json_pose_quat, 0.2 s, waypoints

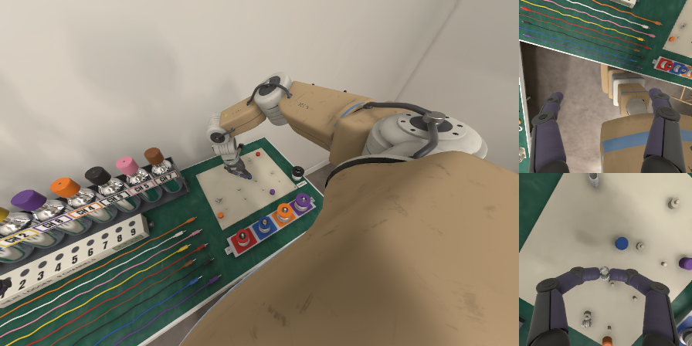R 454 -371 48, 7 -23 -97, -96 -27 0, 10, tips 0 -15 129, 0 12 129. L 294 183 448, 0 0 -100, 0 -100 0, 126, tips 0 75 146, 0 -74 147. Base. Head -49 51. Camera 69 -59 663, 41 -48 -77, -76 -65 0
{"right": {"position": [0.454, -0.371, 0.048], "rotation": [0.073, 0.791, -0.599, 0.098], "gripper": 0.010, "thumb": [0.000, -0.015, 0.129], "index": [0.000, 0.012, 0.129]}, "left": {"position": [0.294, 0.183, 0.448], "rotation": [0.000, 1.000, 0.000, -0.001], "gripper": 0.126, "thumb": [0.000, 0.075, 0.146], "index": [0.000, -0.074, 0.147]}, "base": [0.000, 0.000, 0.000], "head": [-0.861, 0.883]}

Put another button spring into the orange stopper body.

{"right": {"position": [0.379, -0.368, 0.086], "rotation": [0.082, 0.733, -0.669, 0.090], "gripper": 0.000, "thumb": [0.000, -0.010, 0.127], "index": [0.000, 0.006, 0.126]}, "left": {"rotation": [0.000, 1.000, 0.000, 0.000]}, "head": [-0.860, 0.882]}
